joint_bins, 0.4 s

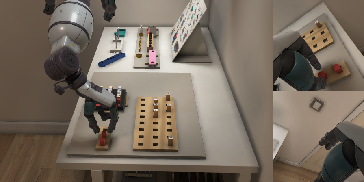R joints 99 50 -64 114 -114 94 -123, 669 -182 522, 0 0 -100, 100 0 0, 119, tips 21 -14 152, 30 130 154, 6 130 155. L joints 91 31 -115 108 32 -75 111, 637 56 57, 1 1 -100, -97 -24 -1, 10, tips 22 -37 154, 23 -80 155, 9 -55 93. Torso joints 551. Camera 984 -1036 768, -19 87 -45, 98 21 -1

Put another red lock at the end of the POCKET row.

128 128 128 128 128 128 128 255 128 128 128 128 128 128 128 128 128 125 127 128 126 126 129 128 21 128 128 128 128 128 128 128 128 128 128
